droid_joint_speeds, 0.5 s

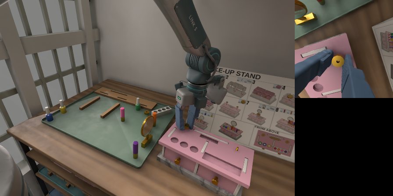R joints 25 52 84 0 44 102, 604 -270 108, 0 0 -100, 80 -60 0, 24. Torso joints 298. Base. Camera 111 -376 483, 75 44 -49, 52 -85 4

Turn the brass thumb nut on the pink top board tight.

[0.03, -0.03, 0.07, 0.01, -0.04, 1.90, 0.82, 0.000, 0.000, 0.000, 0.000]
